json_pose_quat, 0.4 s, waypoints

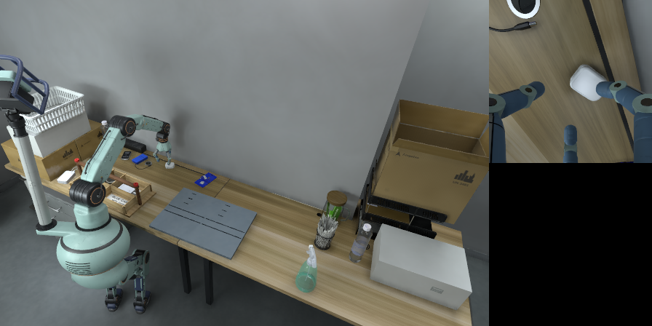R 551 -194 76, -2 3 -100, 23 -97 -3, 71, tips 0 -44 146, 38 22 146, -38 22 146. Base. Camera -1105 -770 1329, 80 2 -60, 6 -100 4
{"arm": {"position": [0.551, -0.194, 0.076], "rotation": [0.017, -0.993, -0.118, 0.006], "gripper": 0.071, "thumb": [0.000, -0.044, 0.146], "index": [0.038, 0.022, 0.146], "middle": [-0.038, 0.022, 0.146]}, "base": [0.000, 0.000, 0.000]}

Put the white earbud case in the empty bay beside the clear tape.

{"arm": {"position": [0.572, -0.209, 0.050], "rotation": [0.000, -0.998, -0.063, 0.000], "middle": [-0.038, 0.022, 0.147]}}
